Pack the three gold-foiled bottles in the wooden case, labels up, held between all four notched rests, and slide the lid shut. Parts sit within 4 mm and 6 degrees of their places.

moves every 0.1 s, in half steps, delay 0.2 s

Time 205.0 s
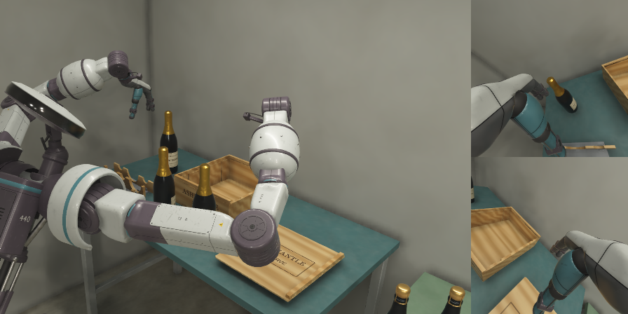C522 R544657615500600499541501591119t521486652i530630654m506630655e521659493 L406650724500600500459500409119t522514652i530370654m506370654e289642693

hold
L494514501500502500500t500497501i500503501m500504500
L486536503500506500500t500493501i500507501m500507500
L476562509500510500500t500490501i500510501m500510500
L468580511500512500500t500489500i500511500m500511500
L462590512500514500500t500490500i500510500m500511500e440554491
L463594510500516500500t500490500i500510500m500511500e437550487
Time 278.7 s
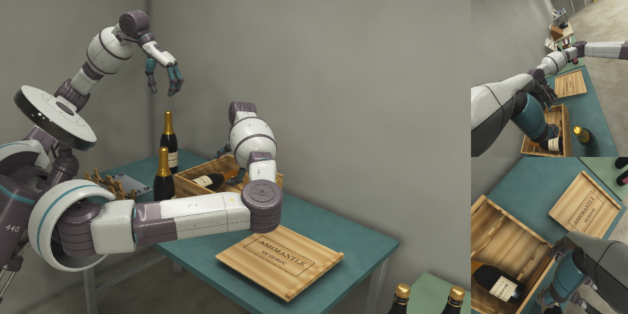C522 R500678642443570543553571454087t521504654i530612654m506612654e526653525 L439605648500600500406501534046t521475653i530409655m506409654e342627691

R519492439 L435498559
R515494453 L451500545
R510500476 L474502526
R505502491
hold
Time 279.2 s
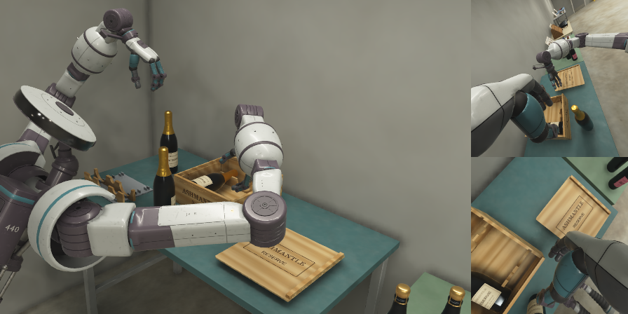C522 R505676626443570543553571454087t521504654i530612654m506612654e527654509 L423605662501600500406501534046t521475653i530409655m506409654e327633693

hold
hold
hold
R488480504500494496500t500502500i500496500m500496500 L500510507490498501500t500503500i500497500m499496501
R475460510499486490500t500506500i500492500m500493500e496458518 L503524514481494500500t500507500i500493500m499493501
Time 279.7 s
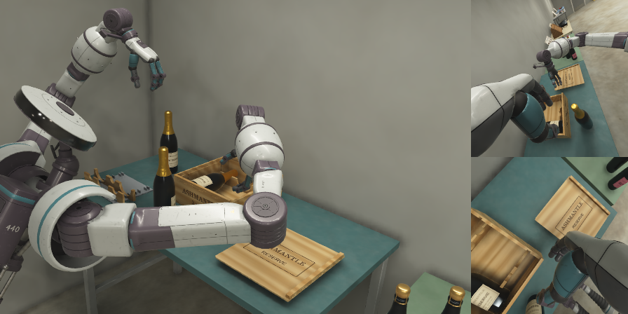C522 R505676626443570543553571454087t521504654i530612654m506612654e527654508 L423605663500600500406500534046t521475653i530409655m506409654e326633693

R460440515500478486500t500509500i500489500m500490500e490430524 L503538521473492502500t500510500i500490500m500490500
R449428518500474481500t500510500i500489500m500489500e483408527 L501546524467490501500t500511500i500489500m500489500
R446426516501474479500t500510500i500495500m500495500e482418533 L501548524464488501500t500512500i500489500m500489500
R446432516501474479500t500502500i500496500m500495500e483438539 L502550523464488501500t500512500i500489500m500489500
R448444515500472481500t500502500e485454540 L505550522464488501500t500512500i500489500m500489500
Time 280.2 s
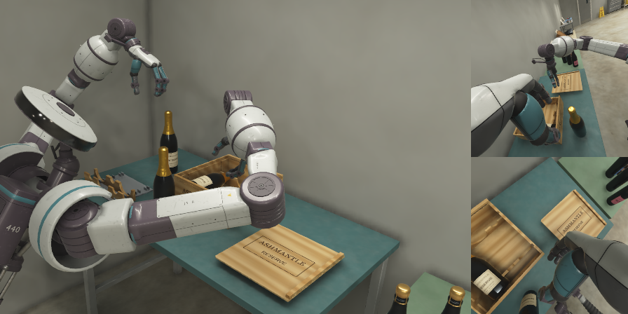C522 R497664629445577534567564464066t521513654i530599654m506601654e526642513 L424613666500598479404506527068t521486653i530397655m506397654e323641695

R448450515500472481500t500498500i500499500m501500500 L508552526462488500500t500511500i500489500m500489500
R446456516500472481500t500504500i500497500m500499500 L505552526462488500500t500511500i500489500m500489500
R444462515500472481500t500501500i501500500 L503552525464488501500
R444468515500472481500i500499500m500499500 L502550523464490501500e460548496
R447472514500472481500t500501500i500501500 L505550522462490500500
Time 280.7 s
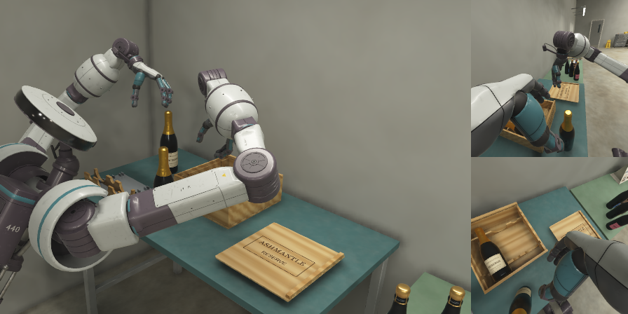C522 R483650632453586521584551482060t521517654i529596654m506598654e521629522 L425626671503586449402511514104t521504653i530379655m506380655e314656696

R447474514500472481500 L504552524462488500500
R447478514500472481500 L504554524464488501500
R444478515500472481500e476464535 L504554524464488501500
R444476515500472481500 L505554522464488501500
R445480513500472481500 L503554521464488501500
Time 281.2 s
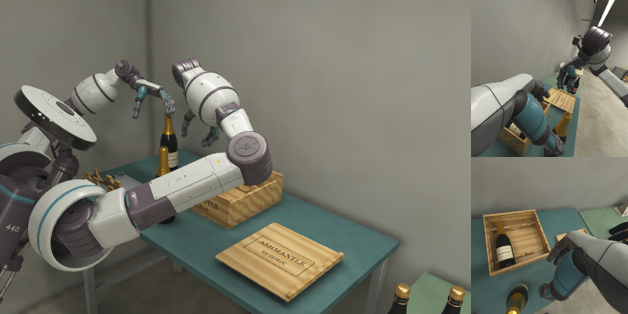C522 R470644635465593510593535505058t521518654i530597654m506598654e517621532 L426638676508565425401513500108t521506653i530377655m506378655e305668695

R445486513502472482500 L503554521464488501500e463538487
R445494513502472482500 L505556522464488501500e466538486
R445502513500472481500 L506554520462488500500e467540484
R444512515500472481500 L505554519462488500500
R445520513500474481500 L503556518464488501500
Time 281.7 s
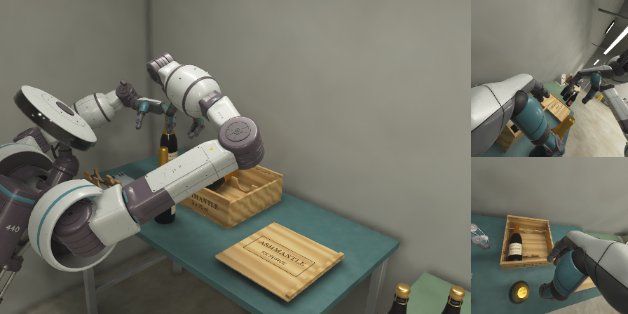C522 R456640638479598503594519529058t521518654i530597654m506598654e511613541 L427651681517538409401509486108t521506653i530377655m506378655e296680692

R445526513500472481500 L503556518464488501500e478558482
R446528511502474482500 L503552518464488501500e487568480
R453528511500478486500 L504546517468490502500e491566480
R464522508500482488500 L503534511477494500500e494552482
R482514503 L502520504486496500500e499532490
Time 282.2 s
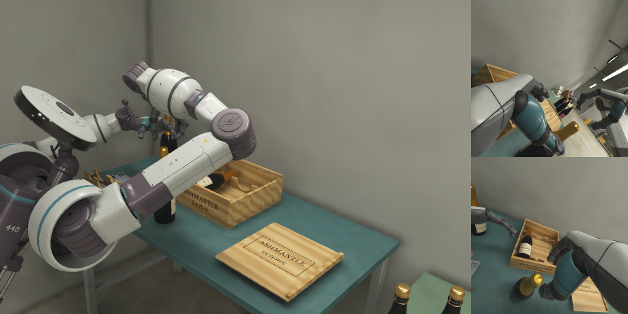C522 R443646641496600500586503551058t521518654i530597654m506598654e505610550 L429663685526508404404502474108t521506653i530377655m506378655e290693687

R494504499501496498500 L502506501
R501500498 L501500498500500500500
hold
R502504501
R507516497
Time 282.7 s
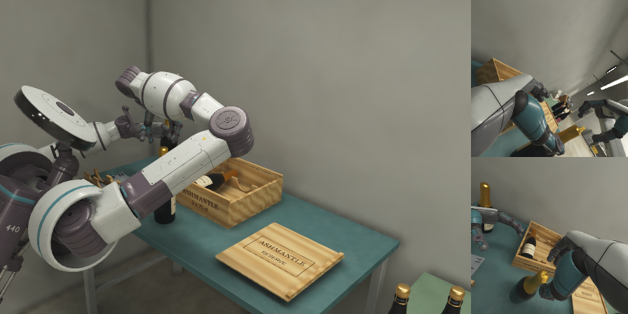C522 R439648642500600500583500556058t521518654i530597654m506598654e504610553 L429666686529500404404500471108t521506653i530377655m506378655e289700685

R513530494
R514546492e515520491
R508556495t500502500i500498500m500499500e515522495
R503558499t500505500i500495500m500495500e514524500
R500554500
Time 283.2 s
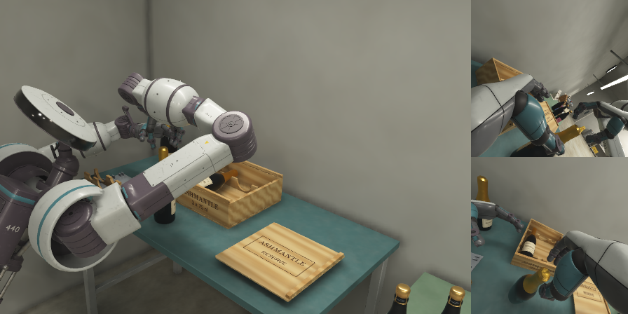C522 R442656641500600500583500556058t521518654i530597654m506598654e506613552 L429666686529500404404500471108t521506653i530377655m506378655e289700685

R500544500t500505500i500495500m500495500
R500534500t500502499i500499500m499500500
R500516500t500508499i500495500m500498500
R498504499t500502500i500499500m500498500
Rt500504500i500497500m500498500
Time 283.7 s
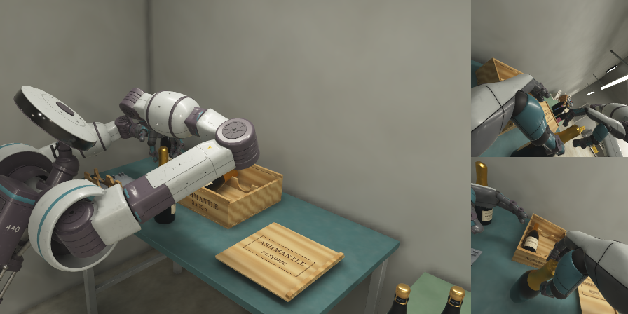C522 R442667641500600500583500556047t522524653i530591654m506593654e508618553 L429666686529500404404500471108t521506653i530377655m506378655e289700685

Rt500499500
Rt500503500i500496500m500497500
Rt500506500i500493500m500493500
Rt500509500i500490500m500490500
Rt500511500i500489500m500489500
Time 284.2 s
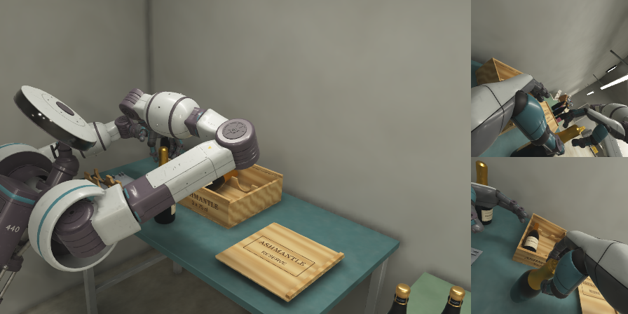C522 R442667641500600500583500556039t522529653i530587654m506589654e508619553 L429666686529500404404500471108t521506653i530377655m506378655e289700685

Rt500498500i500501500m500489500
Rt500505498i500495498m500500499
Rt501514495i500489496m500500498
Rt502524493i500482495m500499498
R500500500t502525493i500482495m500496498
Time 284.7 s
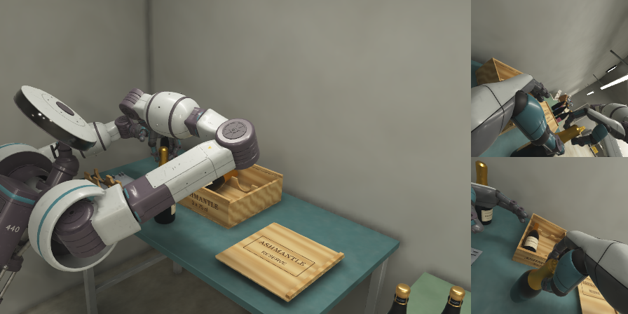C522 R442667641500600500583500556027t522533653i530583655m506577654e508619553 L429666686529500404404500471108t521506653i530377655m506378655e289700685

Ri499481495
Rt502524493i499480494m500498499
Rt503524493i499479494
hold
hold
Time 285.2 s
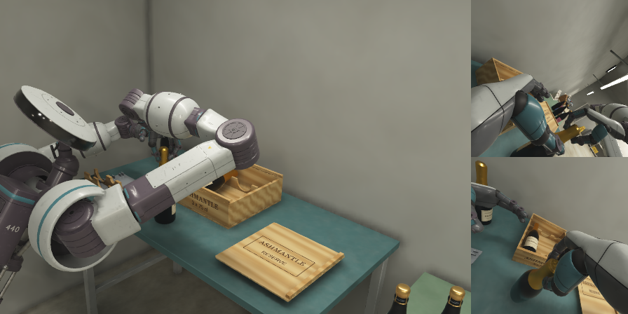C522 R442667641500600500583500556023t520535653i530583655m506575652e508619553 L429666686529500404404500471108t521506653i530377655m506378655e289700685

R502496501
R502492501
R500484500
R500476500
R500460500t505523493
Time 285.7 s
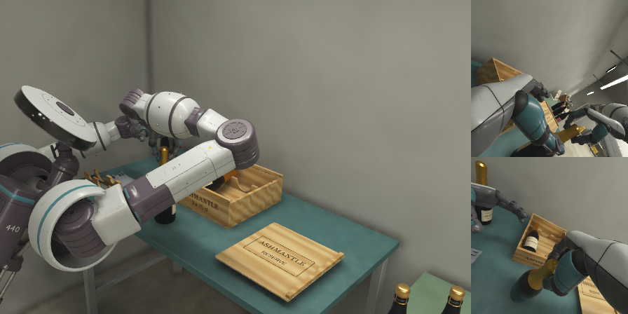C522 R442667641500600500583500556023t520535653i530583655m506575652e508619553 L429666686529500404404500471108t521506653i530377655m506378655e289700685

R498446499
R497438498e492472490
R498450499e494478491
R498470499e497486493
R500492500499500502500i499481494m500498500e499496497
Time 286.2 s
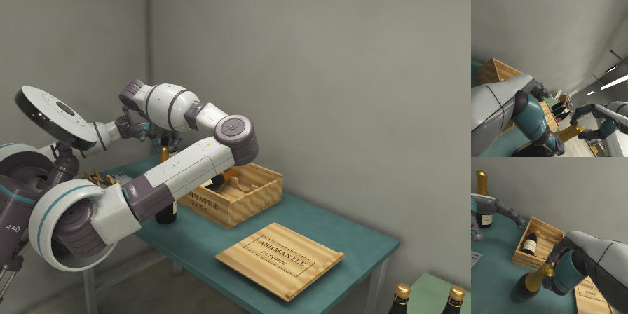C522 R442658641500600500583500556022t521537653i530583656m506574651e507615552 L429666686529500404404500471108t521506653i530377655m506378655e289700685

R500516500t500505499i500496499e503504499
R502514501t500505499i500495499m500498501
R500500500500500500500t498487505i501508504m500506503
Rt498491505i500506504
Rt499496502i500504501m500501501
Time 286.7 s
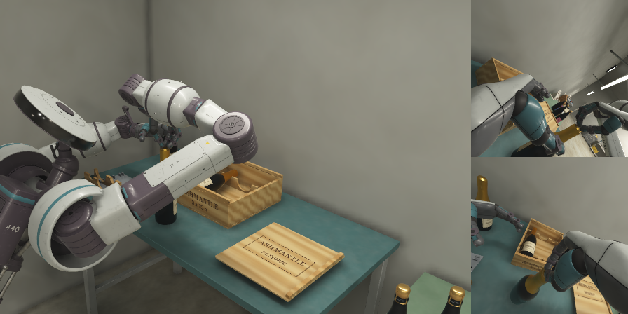C522 R442655641500600501583500556000t523552649i530566651m506573652e507613551 L429666686529500404404500471108t521506653i530377655m506378655e289700685

Rt500505499i500499500m500496500
Rt501508498i500498499m500494499
hold
Rt500499500i500503500m500502500
Rt499484502i500514502m500513501
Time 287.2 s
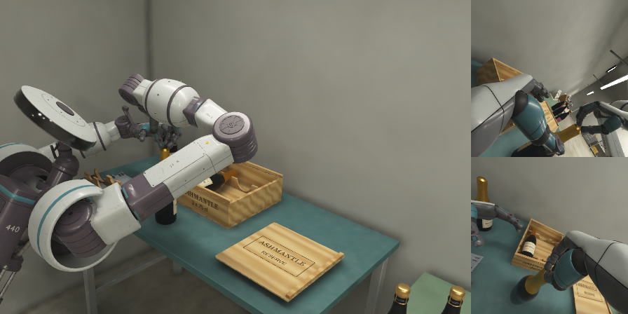C522 R442654641500600501583500556001t522549651i530569653m506573654e507613551 L429666686529500404404500471108t521506653i530377655m506378655e289700685

Rt500478503i500524502m500516501
Rt500472502m500520501
Rt500481500i500517500m500514500
Ri500508500m500509500
R500500500
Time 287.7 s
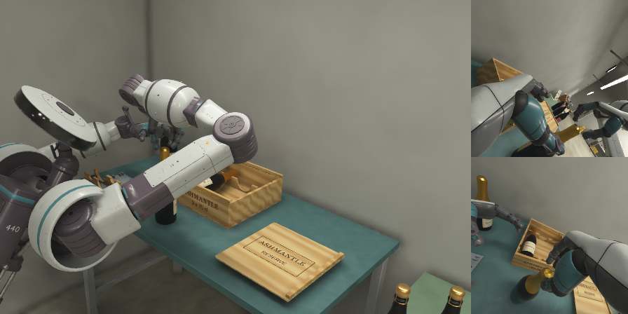C522 R442655641500600501583500556044t522526654i530591655m506591655e507613551 L429666686529500404404500471108t521506653i530377655m506378655e289700685

hold
hold
hold
R500492500
R500478500
R499468497
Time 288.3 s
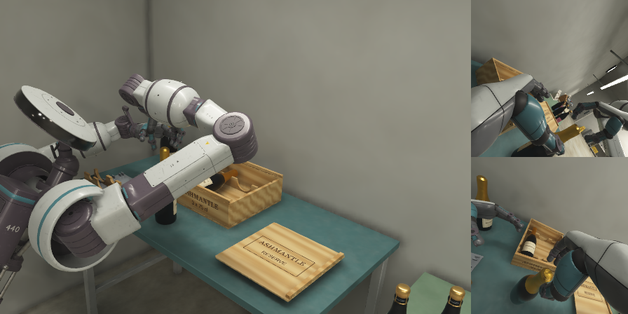C522 R442655641500600500583500556057t521519653i530597655m506597654e507613551 L429666686529500404404500471108t521506653i530377655m506378655e289700685

R499468497498500499500
R500476500
hold
hold
hold
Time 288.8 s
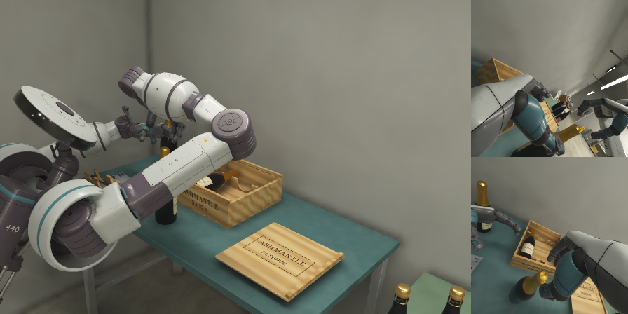C522 R442648641500600500583500556057t521519653i530597655m506597654e505611551 L429666686529500404404500471108t521506653i530377655m506378655e289700685

R503516495
R507534493
R506552494
R504558498t500503500i500498500m500498500e512522500
R501558498t500506500i500495500m500495500
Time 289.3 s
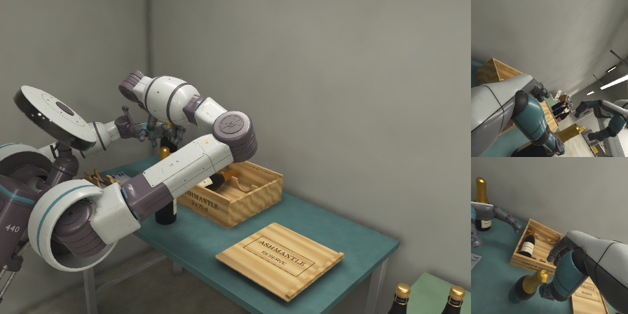C522 R443653640500600500583500556057t521519653i530597655m506597654e506612550 L429666686529500404404500471108t521506653i530377655m506378655e289700685

R501552498i500494500
R500544500t500504500m500495500
R502532501t500504500i500497500m500499500
R500516500t500499500i500499500m500499500
Rt500501500i500498500m500499500
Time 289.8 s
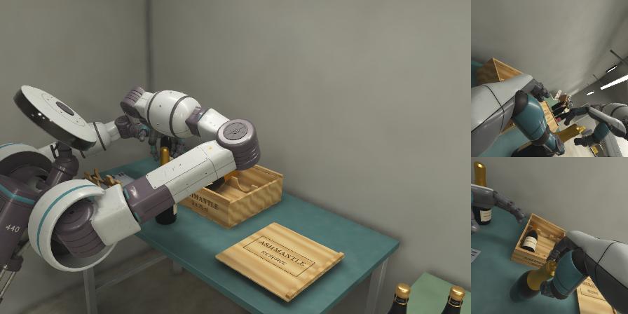C522 R443666640500600500583500556046t522525653i530591655m506591654e509618551 L429666686529500404404500471108t521506653i530377655m506378655e289700685

Ri500500499
R500500500i500498500
Rt500504500i500495500m500496500
Rt500507500i500491500m500492500
Rt500510500i500489500m500490500
Rt500511500i500489500m500489500
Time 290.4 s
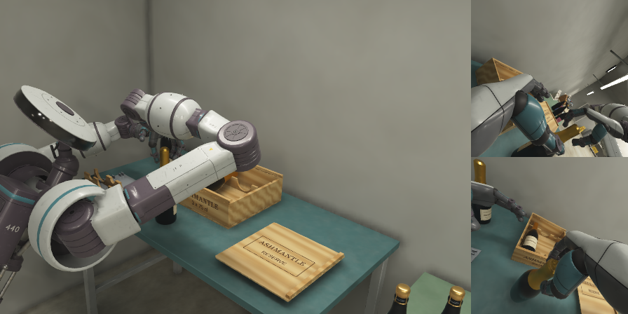C522 R443667640500600500583500556042t522526653i530588655m506590654e509620552 L429666686529500404404500471108t521506653i530377655m506378655e289700685

Rt499500500i500501500m500489500
Rt501507498i500493498m500500499
Rt502517495i500487495m500500498
Rt503525492i500481494m500499497
hold
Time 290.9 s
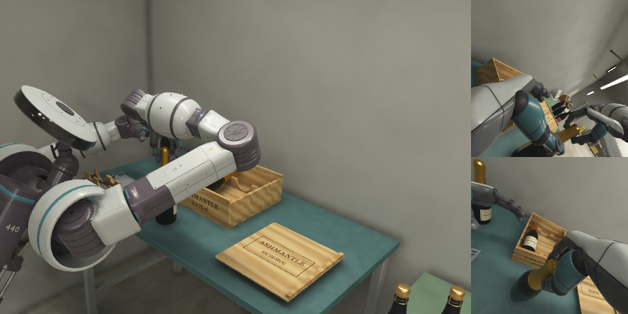C522 R443667640500600500583500556026t521532654i530583655m506575654e509620552 L429666686529500404404500471108t521506653i530377655m506378655e289700685

Rt502525493i499480494m500495499
hold
hold
R500496500
R502492501
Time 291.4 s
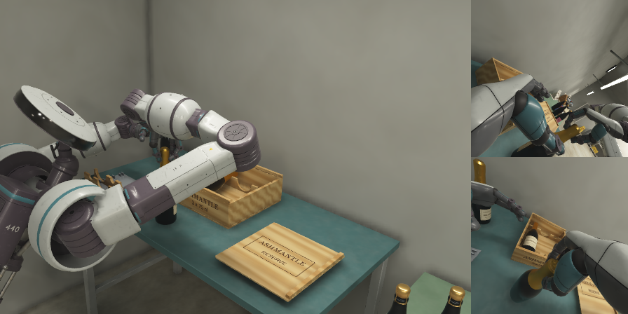C522 R443667640500600500583500556022t521535653i530582655m506573652e509620552 L429666686529500404404500471108t521506653i530377655m506378655e289700685

R502484501
R500476500
R498460499
R497446498t504523493i499478493e491468488
R497438498e492472490
R498448499e493478493
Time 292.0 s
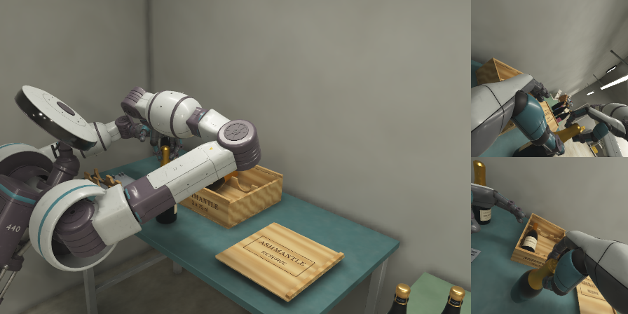C522 R443665640500600499583500556022t521536653i530583655m506574652e509619552 L429667687529500404404500471108t521506653i530377655m506378655e289700685

R500468500e497486493
hold
hold
hold
R497480498501494498500
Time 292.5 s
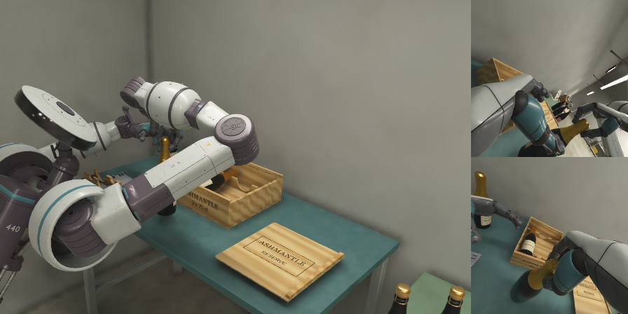C522 R443657640500600500582500557022t521536653i530583655m506574652e507614550 L429667687529500404404500471108t521506653i530377655m506378655e289700685

R496470500503488499500
R496458500502480501500
R494452501500474500500
R493442503500468500500
R492438505502464501500e509500477
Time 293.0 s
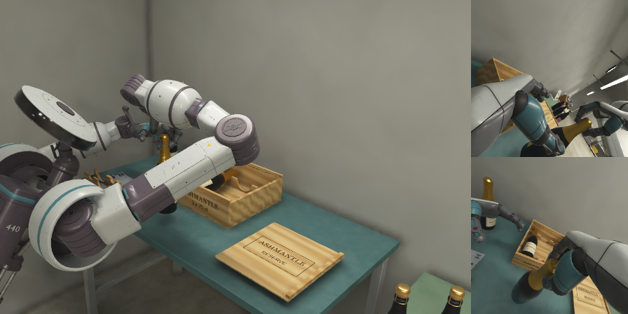C522 R443653640500600500578500563022t521536653i530583655m506574652e508614549 L429667687529500404404500471108t521506653i530377655m506378655e289700685

R493436503502462501500e510500476
R494438501502460501500e511504479
R494442501502460501500e512508481
R496448502502462501500e511512486
R498454503502462501500e510512487
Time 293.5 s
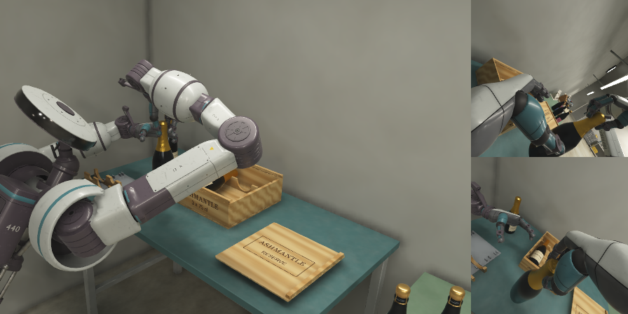C522 R441640642501600500554500584022t521536653i530583655m506574652e510614544 L429666687529500404404500471108t521506653i530377655m506378655e289700685

R497458501502462501500e511516490
R498460499502462501500t505523493m501498498e510518495
R498464499502462501500e512522496
R500464500500462500500e511520497
R500468500500462500500e508520503
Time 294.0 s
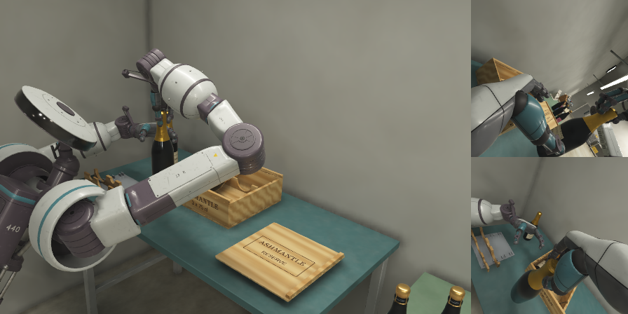C522 R441631642501600500522499598022t521536653i530583655m506574652e513619542 L429667687529500404404500471108t521506653i530377655m506378655e289700685

R499468502500462500500e507518504
R499468502500462500500e505520510
R500470500500462500500e504520512
R500470500501462503500e502520515
R500472500499462502500e502520515
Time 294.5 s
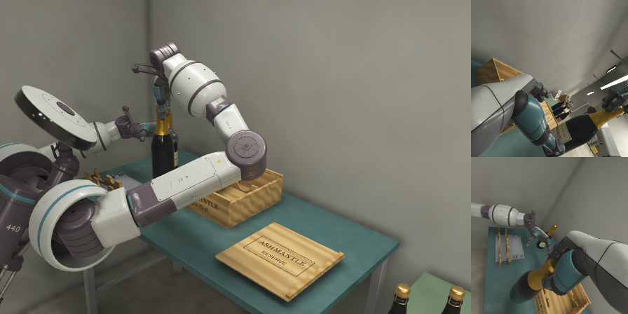C522 R441625643501600501487500599022t522536653i530583655m506573651e515624543 L429666687529500404404500471108t521506653i530377655m506378655e289700685

R500472500500462500500e499518521
R500472500500462500500e496512521
R500472500500462500500e495512523
R498474499500462500500e493512526
R498480499498462499500e493518531
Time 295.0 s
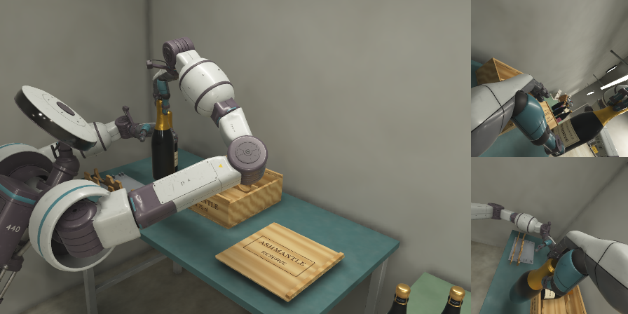C522 R441621643501600501454499589022t522536653i530583655m506573651e515629548 L429667687529500404404500471108t521506653i530377655m506378655e289700685

R500486500498462499500e491518534
R500488500499460502500e490514531
R500494500497462501500e488510530
R500496500498462499500
R498500499498462499500
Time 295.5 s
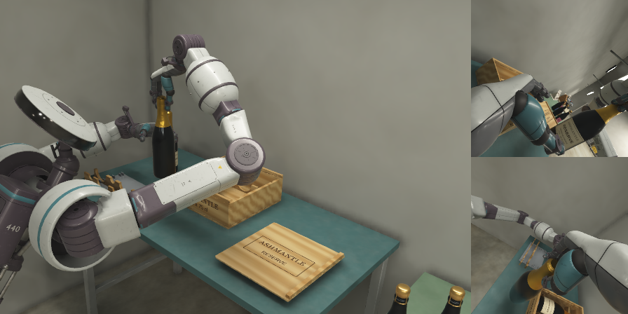C522 R442618643500600501426499568022t522536653i530583655m506573651e513634556 L429667687529500404404500471108t521506653i530377655m506378655e289700685

R500506500500462500500 L499498494
R500508500500462500500 L507498474e506520494
R500510500500462500500 L514498450e512542489
R498508499498466499500 L522500422e513546487
R501506498498470499500 L525498410e505528491
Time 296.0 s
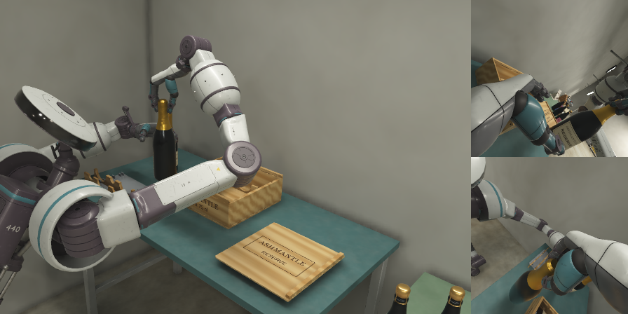C522 R442621644500600501408500539022t522536653i530583655m506573651e510640564 L430666685529500404404500471108t521506653i530377655m506378655e289702685

R499500497498476499500 L523498413e502512497
R498498496498484499500 L518496433e501504498
R498494499498492499500 L510498461e503502499
L502498485e498500499
Le497500501
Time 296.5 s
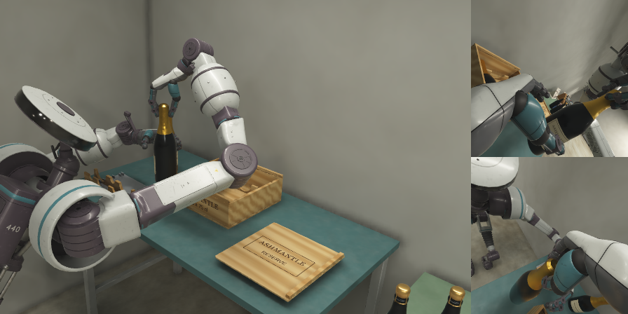C522 R443625644500600501401500515022t522536653i530583655m506573651e508643570 L436666665528500404404500472108t521506653i530377655m506378655e291708683

hold
hold
hold
R498488496
R496488495
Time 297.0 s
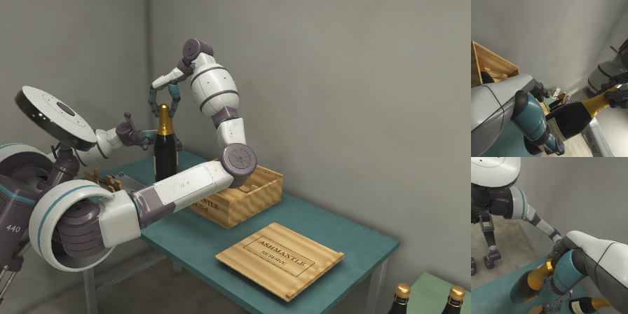C522 R442625644500600500401500514022t522536653i530583655m506573651e507644571 L436666664529500404404500471108t521506653i530377655m506378655e291708683

R496488495
hold
R498488496
hold
Rt503523493i499477492m500499500
